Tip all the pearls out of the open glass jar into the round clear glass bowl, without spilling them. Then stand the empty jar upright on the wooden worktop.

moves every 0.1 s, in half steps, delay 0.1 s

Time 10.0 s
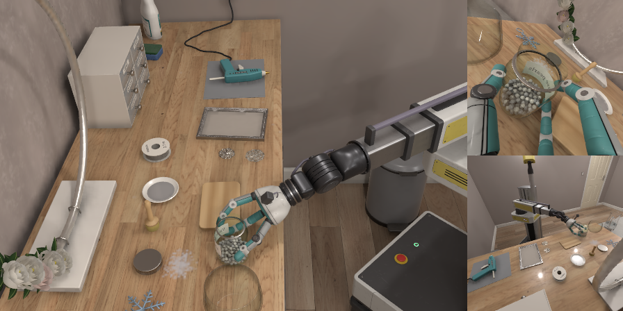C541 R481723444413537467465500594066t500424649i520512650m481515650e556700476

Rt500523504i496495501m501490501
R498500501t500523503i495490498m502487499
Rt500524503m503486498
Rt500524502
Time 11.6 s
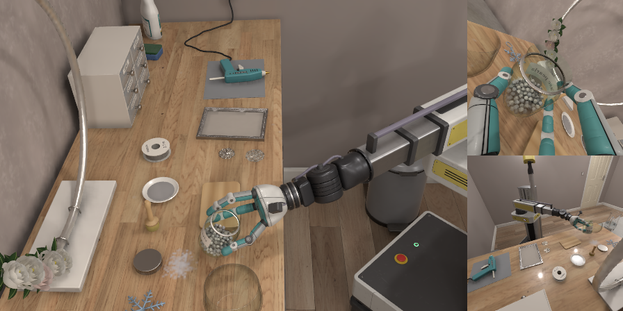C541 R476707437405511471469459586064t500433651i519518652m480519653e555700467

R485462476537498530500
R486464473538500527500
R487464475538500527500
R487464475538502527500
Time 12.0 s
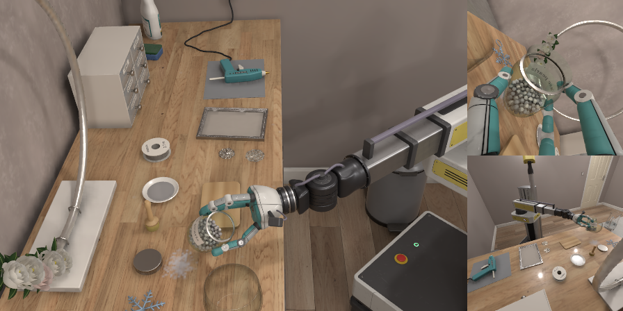C541 R474701432404501472478436574064t500433651i519518652m480519653e553700464

R489464479538502527500
R489468479535502526500
R493474483528502519500
R495482489518502512500
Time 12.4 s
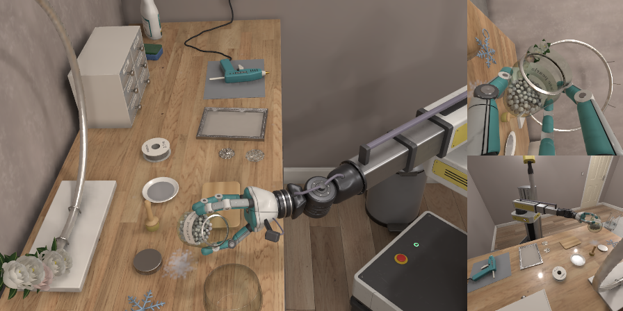C541 R471694427405490472493416554064t500433651i519518652m480519653e550700458

R499490494
R499496498502500504500
hold
hold
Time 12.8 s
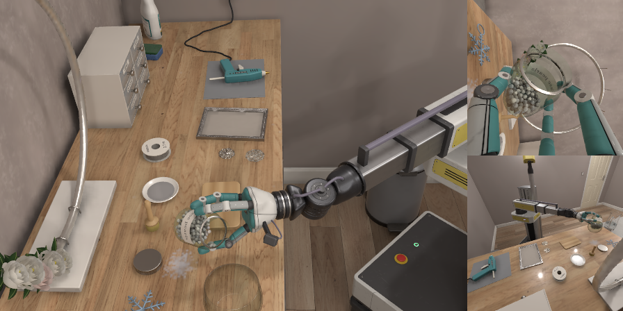C541 R471693426405488472496414551064t500433651i519518652m480519653e550700457

hold
R504506494509500501500
R506512489520502500500
R511512484529502503500
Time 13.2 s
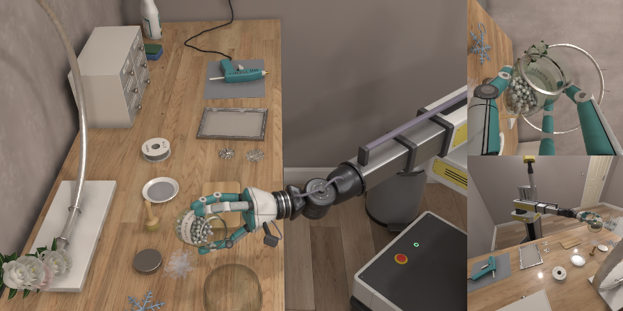C541 R471694425405490472496411546064t500433651i519518652m480519653e550700457

R511508484534504507500
R512504482534504509500
R509502481534504509500
R511500480536502508500
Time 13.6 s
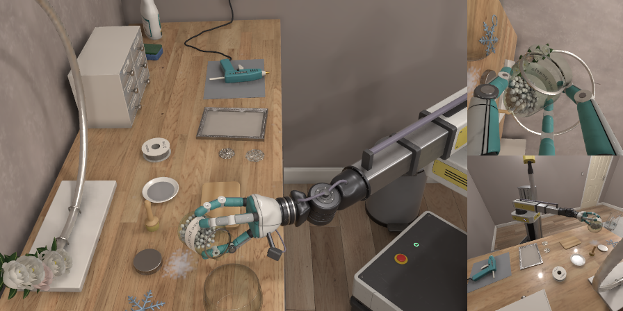C541 R474695422404492472502403524064t500433651i519518652m480519653e552700453

R512498482537502510500
R512496482535502511500
R509494485531504511500
R509494485529504511500
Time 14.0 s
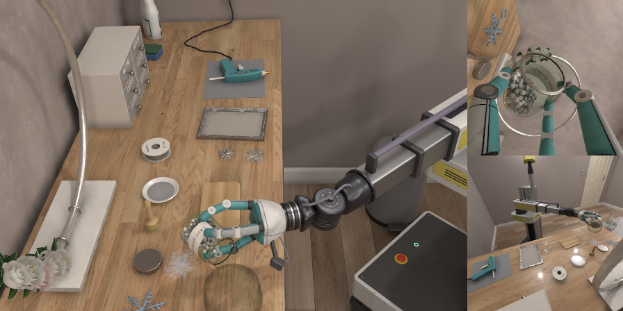C541 R476695418404491472509400500064t500433651i519518652m480519653e554700450

R509494485528502510500
R510494487526502510500
R508492488524502509500
R508492488522504510500
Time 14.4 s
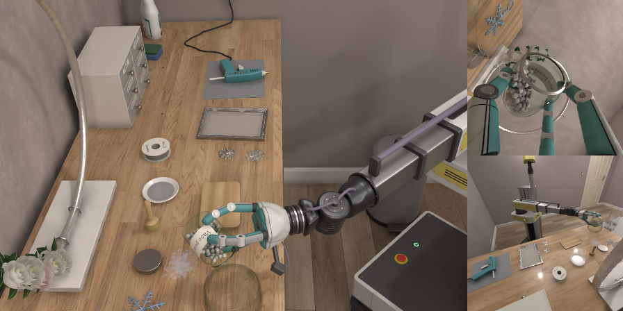C541 R477694415405489472517403481064t500433651i519518652m480519653e555700448

R508492488522502510500
R509492490522502510500
R509492490521502508500
R508492488519504509500
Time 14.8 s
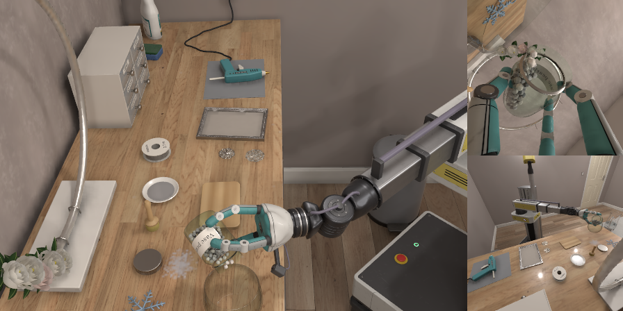C541 R479692413405487472522409466064t500433651i519518652m480519653e556700446

R508492488519504509500
R508494488519502509500
R508494488520502507500
R506496489520504507500
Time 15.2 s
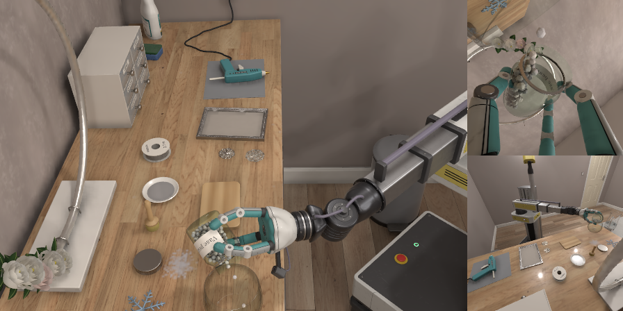C541 R480691410405485472527415454064t500433651i519518652m480519653e557700444

R506496489519504509500
R508496488519504509500
R508496488520502507500
R509496485520502507500
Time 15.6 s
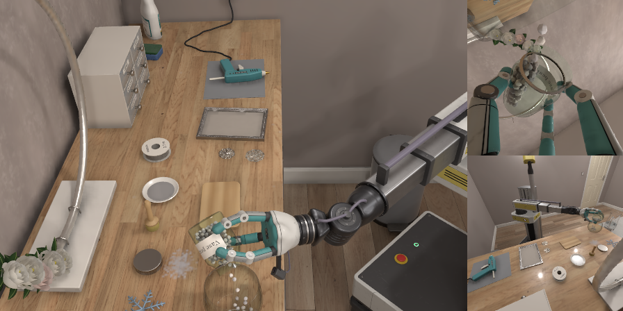C541 R482691408405484472530423444064t500433651i519518652m480519653e558701442

R507496486520504507500
R507500486520504507500
R508498488520504507500
R508498488522504506500
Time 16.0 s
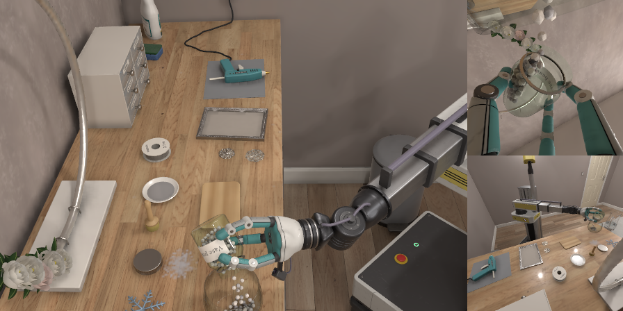C541 R483690405405484472532434431064t500433651i519518652m480519653e559700439

R509498485522504506500
R509500485524504505500
R509500485524504505500
R508500483527504506500
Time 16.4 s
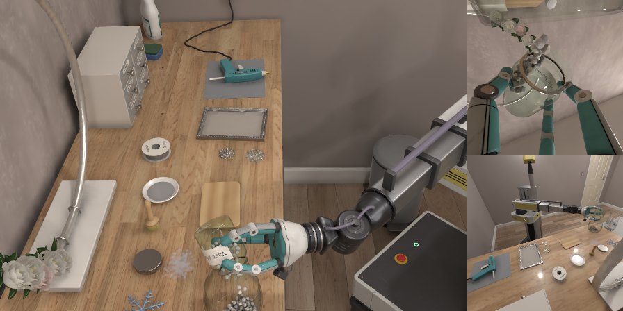C541 R485691402405484472532448421064t500433651i519518652m480519653e561700436

R509500485527504506500
R512502486527504506500
R510502487526504504500
R507502491519502503500
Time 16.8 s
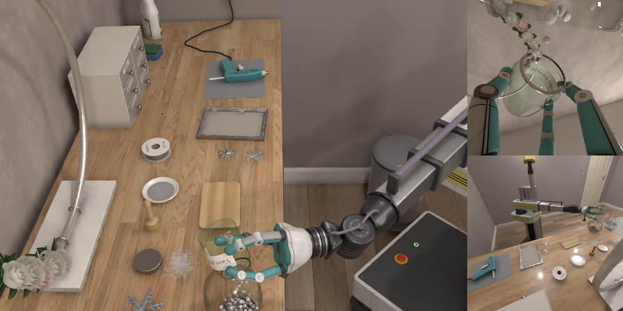C541 R487691399405485472531464412064t500433651i519518652m480519653e562700434

R504500494512502502500
R504500498505500502500
R502500499
hold
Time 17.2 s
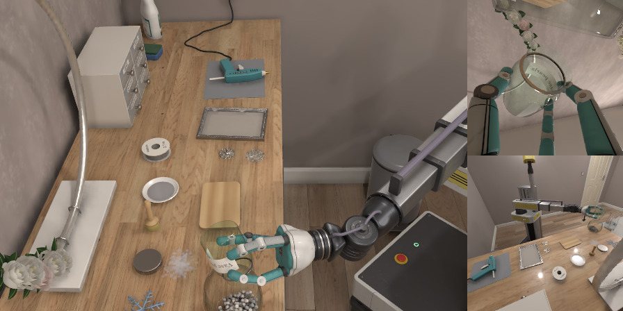C541 R487691399405486472531470410064t500433651i519518652m480519653e563700433

R500500500
hold
R501500502497500499500
R498498505491500499500
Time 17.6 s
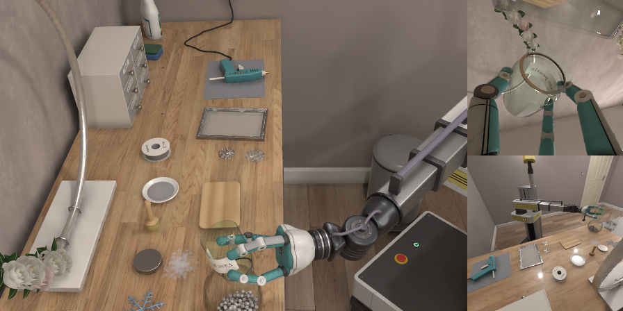C541 R487691399405486472531469410064t500433651i519518652m480519653e563700433

R497496512479498496500
R494494522462496492500
R492494532448496490500
R490494542437496486500
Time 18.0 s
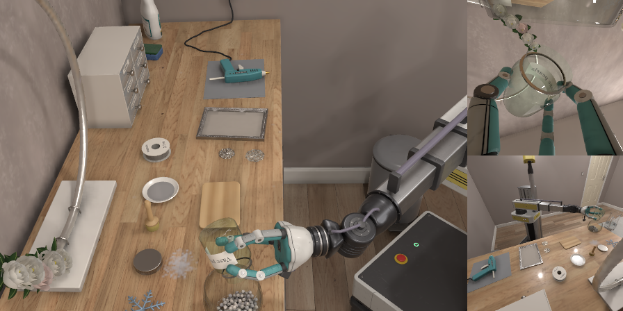C541 R486690402405484474531448421064t500433651i519518652m480519653e562700436

R487498545430494484500
R486502548429494483500
R483506547429492481500
R481510547430492478500
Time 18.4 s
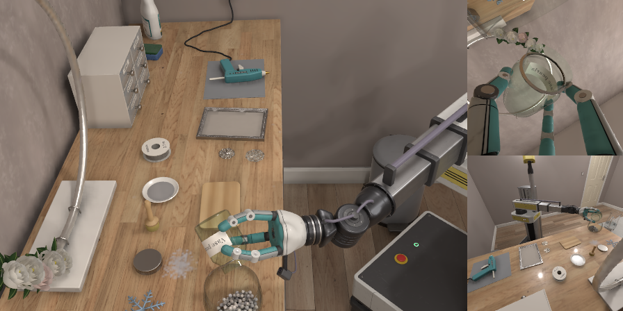C541 R483691412404485477524413456064t500433651i519518652m480519653e560700442

R479514548430490478500
R480516545431490477500
R480518545432490475500
R484520544432490475500
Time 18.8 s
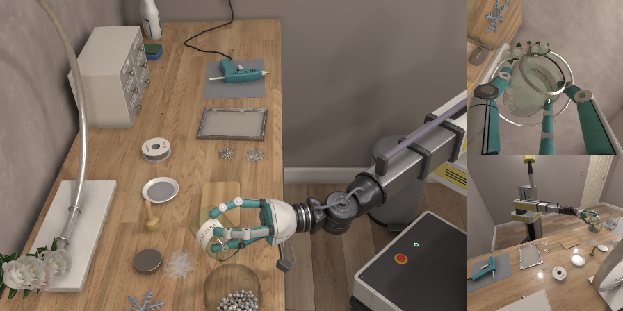C541 R479694421403490476509400503064t500433651i519518652m480519653e558700451

R488520542432490473500
R493520540432490473500
R497522538434492472500
R502524536433494470500
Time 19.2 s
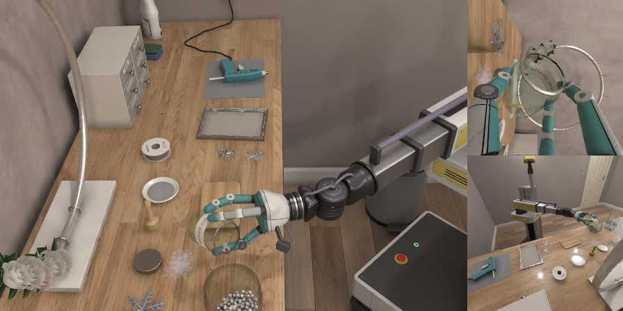C541 R477698429404497473489413548064t500433651i519518652m480519653e556700460

R509526535434496468500
R514528533436498467500
R517534530438500463500
R517544530441506460500
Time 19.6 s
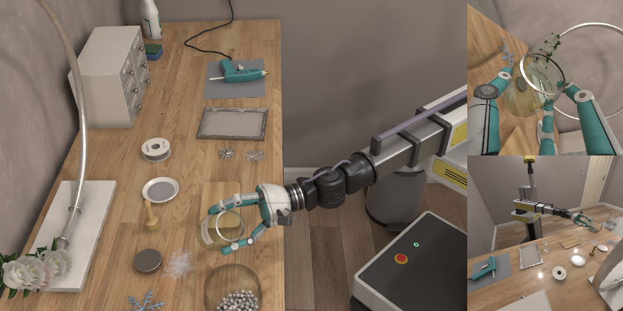C541 R480705435405507470471447580064t500433651i519518652m480519653e558700467

R514552529448508459500
R511556526456508458500
R505556522466506460500
R501550517475504463500
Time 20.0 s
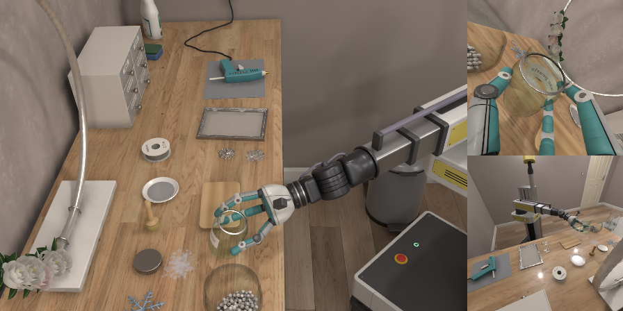C541 R482714440407522470466481592064t500433651i519518652m480519653e560701471

R501540513483502470500
R500530511489500479500
R501520506492500486500
R500512504
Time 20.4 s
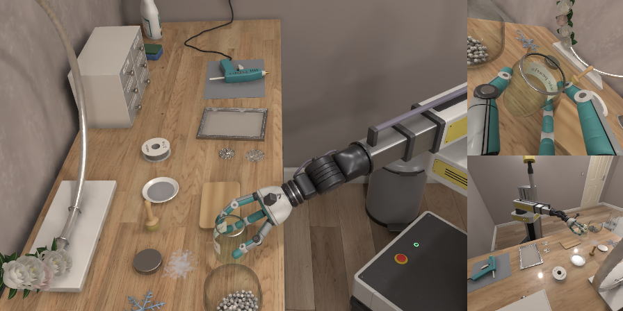C541 R482722443412536468465497594064t500433651i519518652m480519653e557700474

R501506502498500496500
hold
hold
hold
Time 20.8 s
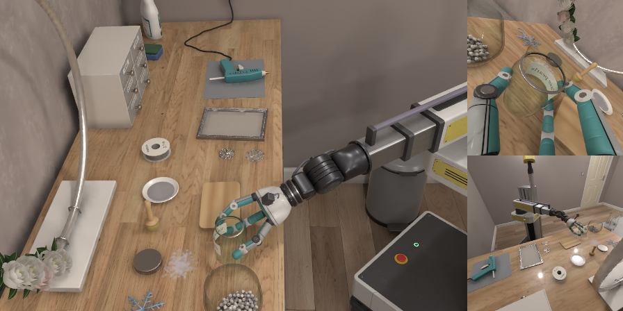C541 R482723443413537468465500594064t500433651i520518652m481519653e556700475

Rt500481494i508505500m492505500
Rt500487496m492504500
Rt500482494i506502499m493500499
R500500500t500485494i506501499m493499499
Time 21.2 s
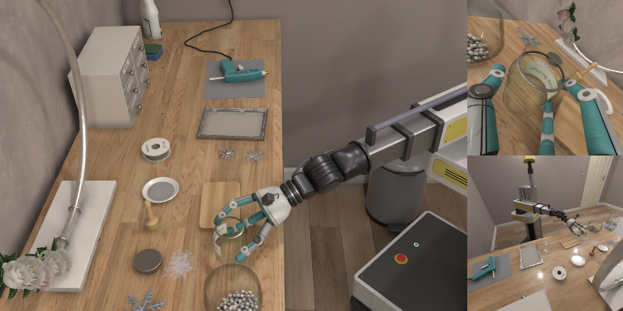C541 R482723443413538468465499594081t500421647i526521652m475522652e557700475

Rt500489496i507500499m493499499
Rt500492496i507500499m493500499
R500500500498498501500t500493496i505500498m494501498
Rt500495497
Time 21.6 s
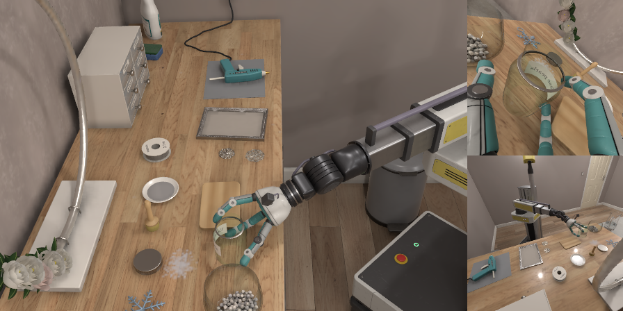C541 R482723443413538467465500594099t500405641i534520650m467520651e556700475

Ri500500498m498500498
Rt500501500i498499498m501499498
Ri498498498m502498498
Ri498498498m503498498
hold
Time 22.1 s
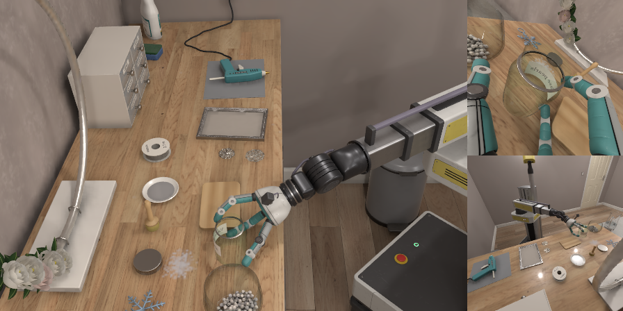C541 R482723443413538467464500593097t500404640i532518647m468519647e556700475

R505500502
R511500504
R523498512t500499500
R542496521499500503500
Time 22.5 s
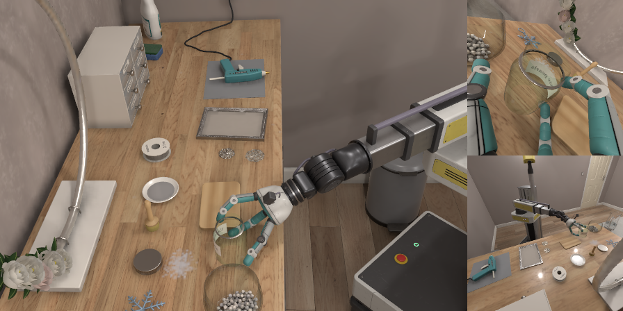C541 R483723443413538467464500593096t500404640i531518647m469518647e557700476

R560490529498500505500i499500500
R571484533498500510500
R573478532497500512500t500501500
R572472530495500513500
